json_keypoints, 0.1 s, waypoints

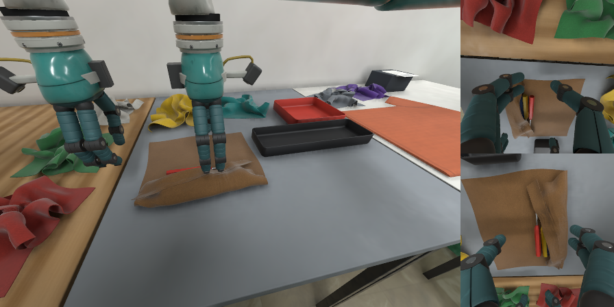R 450 -33 76, 2 0 -100, -100 2 -2, 104, tips 0 -61 146, 12 60 147, -12 59 147. L 464 134 79, 2 0 -100, 100 0 2, 42, tips 0 30 145, 12 -29 147, -12 -29 147. Base. Head -12 38. Camera 193 -18 248, 77 -17 -61, -21 -98 0
{"right": {"points": [447.8, -33.5, 195.9, 511.8, -34.7, 77.0, 388.3, -32.3, 74.8], "thumb": [0.0, -61.0, 145.9], "index": [11.5, 59.7, 146.5], "middle": [-11.5, 59.5, 146.8]}, "left": {"points": [461.2, 134.1, 199.3, 494.7, 133.5, 80.0, 432.9, 133.6, 78.7], "thumb": [0.0, 30.1, 145.4], "index": [11.5, -28.5, 146.9], "middle": [-11.5, -29.0, 146.9]}, "base": [0.0, 0.0, 0.000], "head": [-0.211, 0.661]}

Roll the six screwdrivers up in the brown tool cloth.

{"right": {"points": [437.4, -19.6, 194.8, 503.0, -21.3, 76.7, 379.0, -18.9, 73.0], "thumb": [0.0, -60.9, 145.7], "index": [11.5, 60.1, 146.5], "middle": [-11.5, 59.9, 146.7]}, "left": {"points": [456.9, 145.0, 199.4, 487.6, 144.8, 79.4, 426.5, 145.0, 79.4], "thumb": [0.0, 29.7, 145.3], "index": [11.5, -28.7, 146.8], "middle": [-11.5, -29.4, 146.8]}, "base": [0.0, 0.1, -0.001], "head": [-0.225, 0.655]}
